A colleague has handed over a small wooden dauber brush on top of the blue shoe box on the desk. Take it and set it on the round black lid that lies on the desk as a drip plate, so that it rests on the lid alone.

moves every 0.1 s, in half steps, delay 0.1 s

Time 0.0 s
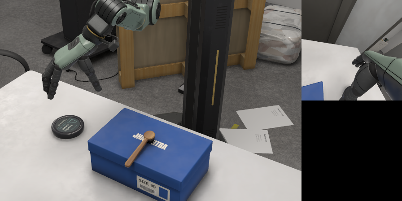C536 R447684522500600500403500476115t519487648i527625649m505626650r484626645e496661610

hold
Rm500498500
Ri497500500m500477498r500488501
Ri495500500m501448482r500451492
Ri493500499m502435455r502430465
Rm502453449r503439438
Rm502479464r504471444
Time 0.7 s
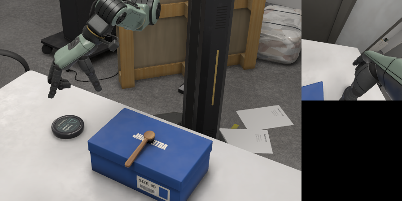C536 R447684522500600500403500476092t519487648i522623649m506573631r483577636e496661610

hold
Rm501498492
Ri500501500m500500494
R510502501496502499500t500503501i500497500
R527504501490506499500t500507501i500494500
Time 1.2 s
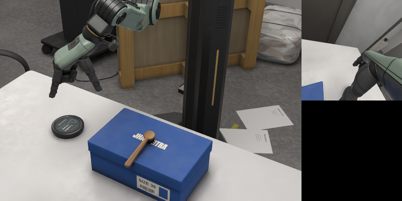C536 R447684522500600500403500476080t520487647i520621650m508552591r487548580e496661609

R544508500486510498500t500510501i500491500
R555510500483512495500t500511500i500490500
R559508501480512495500t500510500i500490500
R558508503477514495500t500510500i500489500
R559508501477516495500t500511500i500489500
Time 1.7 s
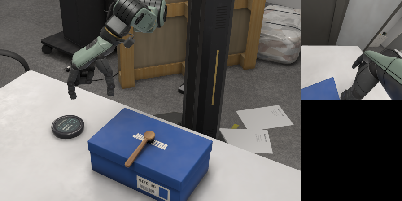C536 R460686521502599483401500487058t520502649i520606650m508553590r487548580e502666615

R561506503476516494500t500512500i500489500
R561506503476514494500t500511500i500495500
R561508503477514495500t500510500i500495500
R561506503479514496500t500502500i500496500r500500499
R561506503480512495500t500511499i501484498m500500497r500500497
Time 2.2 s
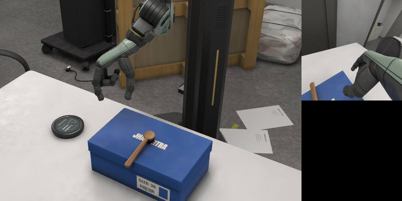C536 R477688521503592461400504501036t520518649i520594650m508553590r487548580e510672624

R561508503483510495500t499500500i500498500m500499500r500500499
R561508500487508496500t500501500i499500500m500500501
R561510497493504499500t500498500i499507501r500500502
R558510494
R554518490
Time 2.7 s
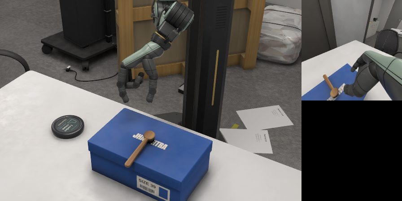C536 R492689520502586450401507508031t519520649i520589650m508552590r487548579e517675629

R545526485
R529526487
R512518490
R503510494
hold
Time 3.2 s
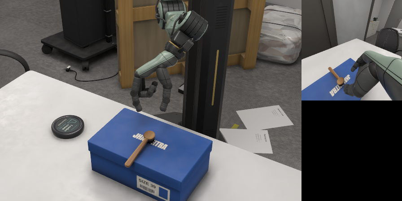C536 R502695517502586450401506508032t519521648i520591650m508553590r487548580e521674628

hold
hold
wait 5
R498510493
R497524483
R495534476499502499500
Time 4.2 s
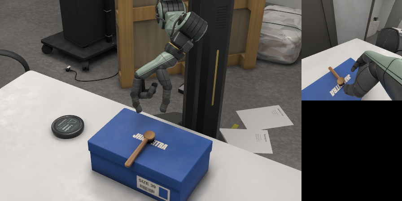C536 R502696516502587450401507507032t519521648i520591650m508553590r487548580e521674627

R495540473
R495542473
R497540475t500502500i500498500
R498534479500500500500t500506500i500495500
R500526483i500495500
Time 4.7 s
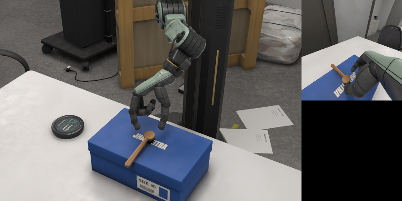C536 R501706510502586450401507508032t519521648i520591650m508553590r487548580e520672623

R500518489i500495500
R500512494t500503500i500494500
Rt500503500i500494500
Rt500503500i500494500
Rt500503500i501494500
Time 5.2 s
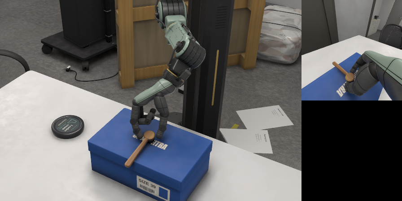C536 R501712506502586450401507508021t520528648i520583650m508553590r487548580e520671621

Rt500503500i501494500
Rt499500500i500498499
Rt500506499i500493498m500500498r500500498
Rt501514497i502487496m500499496r500500496
Rt502519495i503483495
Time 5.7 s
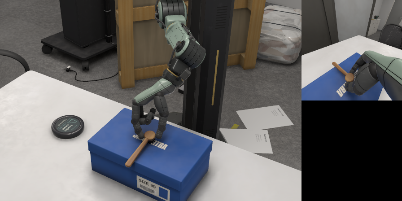C536 R501712506502586450401507508018t519529649i521579650m508553590r487548580e520671621

Rm500500496r500500496
Ri502483495m500500496r500500496
R500498500i502482495m500500496
R499492501t502517496m500500496r500500497
R497482503m500500496r500501497
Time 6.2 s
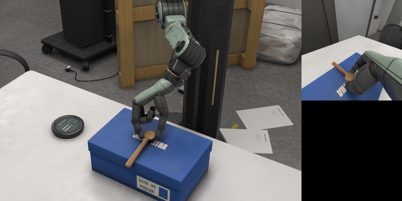C536 R501712506502586450401507508015t520531648i521578650m508552583r487548573e520671621

R492468509501502499500
R482458516501504499500m500500496r500501497
R464460529500506500500
R449468542500508500500
R435480554501510499500m500502498r499502499
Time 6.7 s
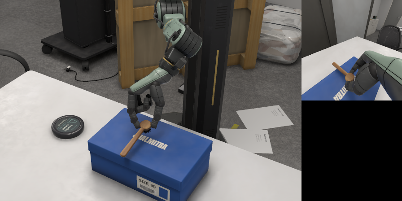C536 R497703510501587450401508511015t520531648i520577650m508552577r487549569e519672623

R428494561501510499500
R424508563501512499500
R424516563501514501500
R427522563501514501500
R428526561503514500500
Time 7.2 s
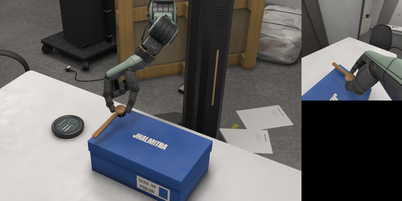C536 R477703526497587451403509521016t520531648i520577650m508554575r486551568e513677634

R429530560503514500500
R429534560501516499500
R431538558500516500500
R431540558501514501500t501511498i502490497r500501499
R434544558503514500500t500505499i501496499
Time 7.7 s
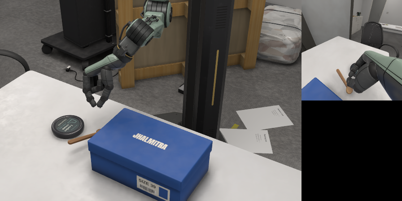C536 R459710542492588452406510533000t521543645i523564646m508554575r486551568e508681645

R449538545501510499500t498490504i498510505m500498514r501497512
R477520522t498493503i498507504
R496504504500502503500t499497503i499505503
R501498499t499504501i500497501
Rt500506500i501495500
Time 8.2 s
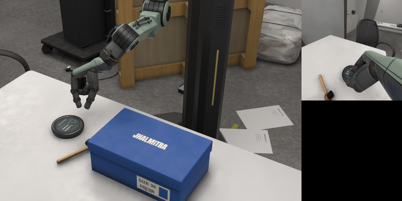C536 R446719553489588454409510540002t520539648i522569650m508552588r487548578e507683651

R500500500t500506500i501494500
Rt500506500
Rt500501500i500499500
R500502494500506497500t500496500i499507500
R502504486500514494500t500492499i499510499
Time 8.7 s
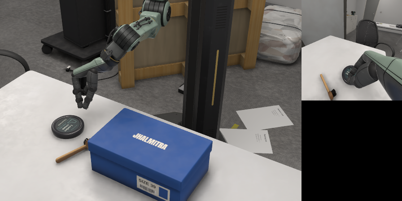C536 R446719552488588454409509541000t520547649i523564651m508552589r487549580e507683651

R504508473500520492500t500490499i498513500
R505514466500526492500t500491500i498515500
R505516460500530489500i499507499
R506518456498530487500
R506518456500530489500i500499499
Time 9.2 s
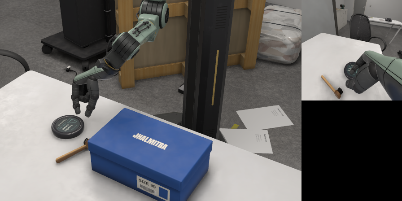C536 R447721546486589456419515556010t519536648i520578651m508552589r487549580e504678638

R506520459501530487500
R505520463500528489500
R502520472498526490500
R501516482500518492500
R498510490500510494500
